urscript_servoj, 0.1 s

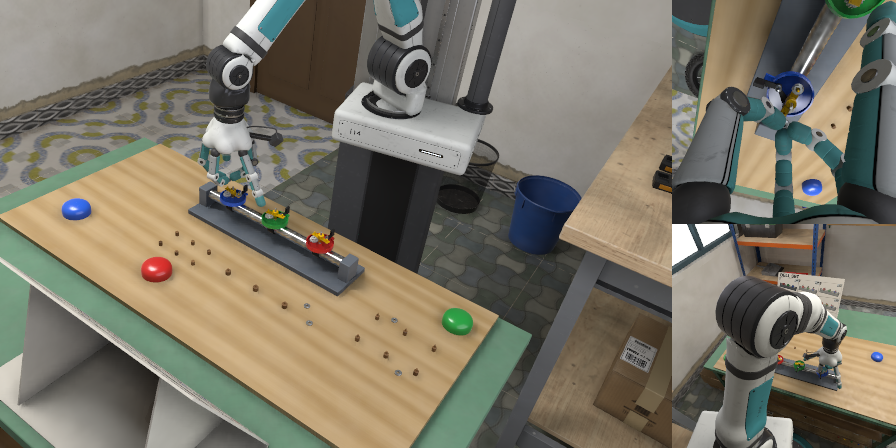R joints 34 17 122 0 41 8, 421 -244 106, 0 0 -100, 74 -67 0, 7, tips 0 -11 132, 102 -33 139, 7 9 132, -7 9 133, -94 -30 143. Torso joints 602. Base. Camera 1397 268 812, -78 -21 -58, -34 93 12
servoj([0.5966, 0.2919, 2.1276, 0.0018, 0.7240, 0.1350])
rq_move(244)
set_thumb([0.000, -0.011, 0.132])
set_index([0.102, -0.033, 0.139])
set_middle([0.007, 0.009, 0.132])
set_ring([-0.007, 0.009, 0.133])
set_little([-0.094, -0.030, 0.143])
set_torso([0.602])
set_base([0.000, 0.000, 0.0000])

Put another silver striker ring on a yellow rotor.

servoj([0.5958, 0.3127, 2.1324, 0.0017, 0.6984, 0.1353])
rq_move(255)
set_thumb([0.000, -0.008, 0.130])
set_index([0.102, -0.033, 0.138])
set_middle([0.005, 0.007, 0.130])
set_ring([-0.004, 0.006, 0.130])
set_base([0.000, 0.000, -0.0002])
